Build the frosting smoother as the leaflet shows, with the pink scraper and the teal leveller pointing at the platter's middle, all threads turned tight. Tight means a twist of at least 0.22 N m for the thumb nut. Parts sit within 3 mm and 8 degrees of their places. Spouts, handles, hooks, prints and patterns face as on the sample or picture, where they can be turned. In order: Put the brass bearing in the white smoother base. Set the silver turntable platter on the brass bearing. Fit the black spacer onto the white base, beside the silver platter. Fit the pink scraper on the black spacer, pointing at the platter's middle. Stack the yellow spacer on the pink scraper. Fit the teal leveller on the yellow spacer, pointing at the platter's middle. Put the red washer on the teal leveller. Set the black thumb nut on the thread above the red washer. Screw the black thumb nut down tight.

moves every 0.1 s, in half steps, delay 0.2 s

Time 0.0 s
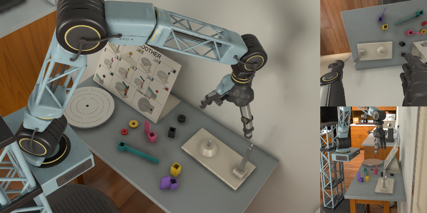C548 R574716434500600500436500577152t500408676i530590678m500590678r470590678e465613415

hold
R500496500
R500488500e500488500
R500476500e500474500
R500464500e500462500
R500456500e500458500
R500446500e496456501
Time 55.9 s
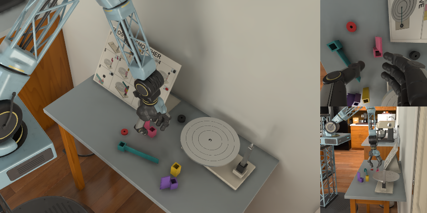C548 R511779468507600505578491562046t500464676i530534678m500534678r470533678e457606478

R502506525500486500500
R501514521500488500500
R501516513500492500500
R501512504
hold
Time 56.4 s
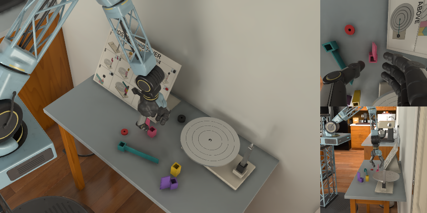C548 R511780474506600506570491571046t500464676i530534678m500534678r470533678e455608480

R500502500
hold
hold
hold
R500508500
R500518500
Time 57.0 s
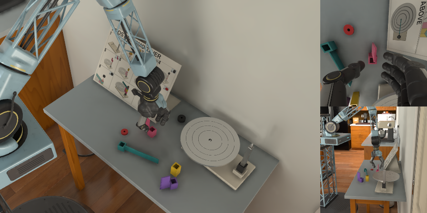C548 R511781475506600506570491571046t500464676i530534678m500534678r470533678e456609481

R500532498
R500542498e536526495
R502542499e537526493
R502534500e529522493
R498522500
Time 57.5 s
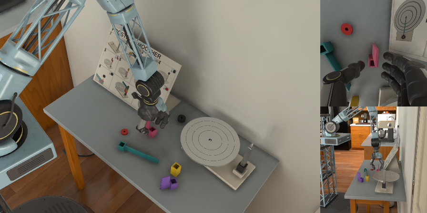C548 R511787475506600506570491571046t500464676i530534678m500534678r470533678e461613481

R500510500
hold
hold
hold
Rt500504500i500496500m500496500r500497501
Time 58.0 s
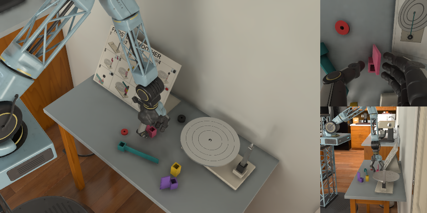C548 R511793475506600506570491571046t500464676i530534678m500534678r470533678e465617480

Rt500507500i500492500m500493500r500494501
Rt500511500i500489500m500490500r500490500
Rt500511500i500494500m500489500r500489500
Rt500506500i500494500m500495500r500494500
Rt500501500i500499500m500499500r500499500
Rt500505498i500496499m500497499r500499499
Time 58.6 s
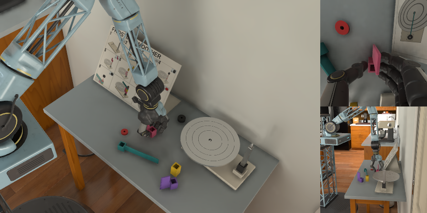C548 R511793475506600506570491571027t500474676i530524678m500524678r470523678e465617480

Rt500510496i500495498m500494498r500497498
R498498500t500511496r500495498
R498492500i500495499m500492498r500495499
R502480499m500490497
R509470496t500507498
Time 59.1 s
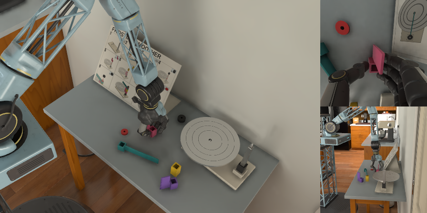C548 R511793475506600506570491571024t500478675i530519677m500526679r470519677e465616480

R519458490m500489497
R531448483t500506499m500490497
R545440476t500505499m500491498r500501500
R557436471t500504499i500501500m500492498
R566436465
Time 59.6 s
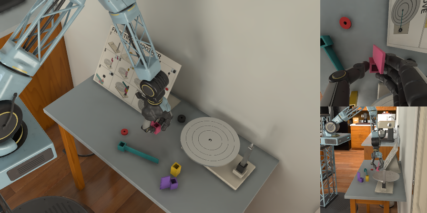C548 R516782472507600506570491571024t500478675i530516677m500526679r470517677e460611479

R571438462t500503499r500501501e507484481
R576442461t500502499i500501500m500493498
R578446458i500501501r500501501
R578450458500498500500m500491497r500501500
R580450458
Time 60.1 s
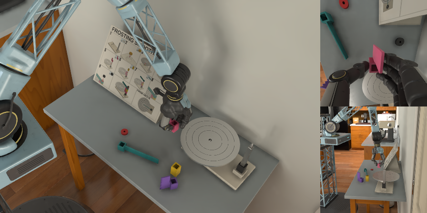C548 R535765462506600506570491571025t500477675i530517677m500526679r470519677e460606476

R583450457t500504499m500492498e529504474
R583450457e531506473
R581452456t500506499r500499500e533510473
R581452456e535512474
R580452458e538514472
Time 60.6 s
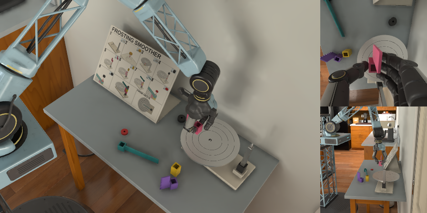C548 R557752450506600506569491572025t500476676i530518678m500524678r470519677e467608470

R583452457t500504499m500493498e538516470
R583452457m500494498r500501500e541518467
R581452456t500503499
R581458456t500502499i500501500
R580464458r500501500
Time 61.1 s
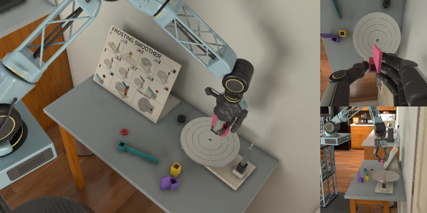C548 R579739439506600506569491572025t500477676i530518678m500525679r470519677e477612462

R574474460m500495499
R562488466t500503499m500494498
R550500473t500505499i500499500
R537506482m500493498r500499500e527522474
R521510489
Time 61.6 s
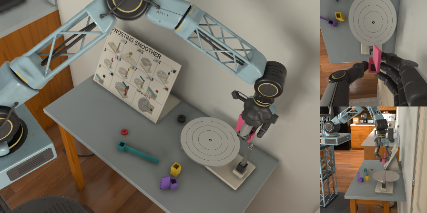C548 R598732428506600506569492572025t500476676i530519678m500524678r470520677e489620454

R510508494
R502506499500498500500m500494499
Rt500504499
Rt500503499i500501500m500495499r500501500
Rt500502499
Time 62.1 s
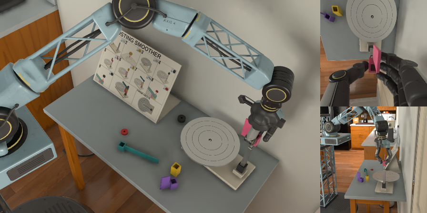C548 R602734426506600506569492572025t500476676i530518678m500525679r470519677e493625450

hold
hold
R500502500502500500500t500503499m500494498
R500506502505500503500t500504499
R498516501507500504500
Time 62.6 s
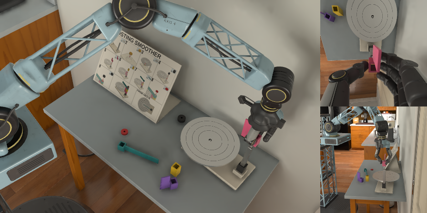C548 R602734426506600506569491572025t500476676i530519678m500524679r470520677e493625450

R498524501507500504500i500499500r500499500
R498528501505498503500
R500532500
R500536500499500498500
R498538501495502495500
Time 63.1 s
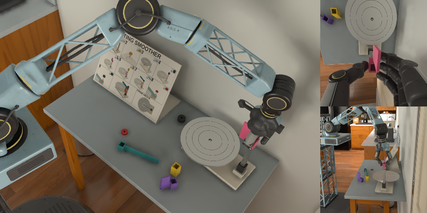C548 R602740426502599511568490572025t500476676i530518678m500524678r470519677e496627447

R495542503488502489500
R497548503484502482500
R495550505479504476500i500501500r500501500e471502561
R492552506476504473500e466508570
R494552507474504473500m500495499e464522578
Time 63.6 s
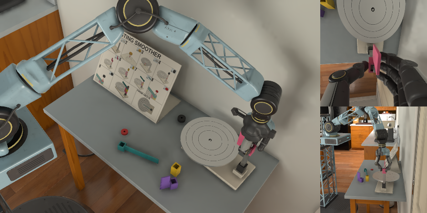C548 R602751426512599503569490572025t500476676i530518678m500524678r470519677e495631454

R494554507474504473500t500503499e466534578
R495554505477502476500e473538568
R495550503482502481500t500504499m500494498e481540553
R496546501488502489500e492536533
R498536501493500494500e500528516
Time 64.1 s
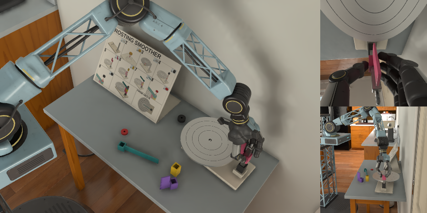C548 R601765427534592482568489572025t500476676i530519678m500524679r470520677e487637471

R498524500e502516507
R498512500e501508502
Re502504500
R500502500
hold
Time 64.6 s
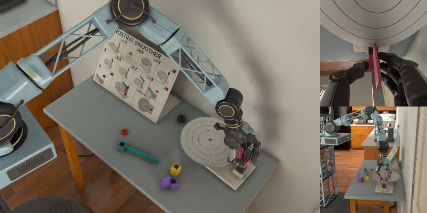C548 R601772427537590478568490572025t500476676i530519678m500525679r470520677e487643476

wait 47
Rt500501499m500497499
R500500500t500501500m500499500
R500498500t500499500i500501500m500501500r500501500
R500496500t500499500
R500490500t500499500i500502500m500501500r500502500
R498482501t500498500i500502500m500501500r500502500
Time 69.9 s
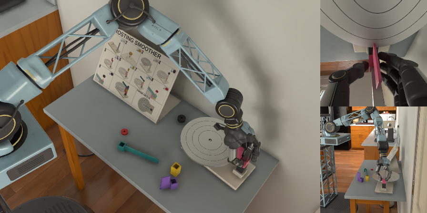C548 R601772427537590478568490572027t500476676i530519678m500526679r470520677e487643476

R495468503t500495500i500506500m500505500r500505500
R490456506t500492499i500510500m500507499r500509500e480470505
R485438509t500490499i500512500m500508499r500511500e471458507
R479428509500498502500e465450508
R473424510499494504500m500502500e461444507
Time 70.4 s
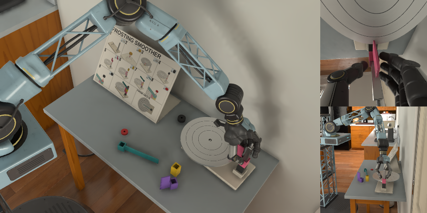C548 R600766428537590478568490572035t500471676i530525678m500530679r470525677e484639477

R468428511497490505500t500498500m500499500e463442501
R463440507496484509500m500499500e467444494
R460456503495478513500
R459476498496474516500
R460492496496470516500
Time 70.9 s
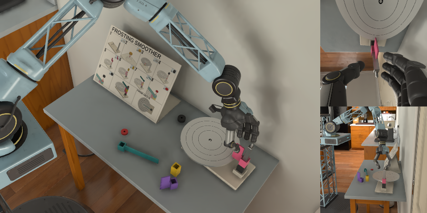C548 R592747431536591479563493578046t500464675i530533678m500534678r470533677e474623477

R458508494496468516500
R458516496496466517500
R457520498496466516500e507472465
R458522496498466516500
R456524493499466514500
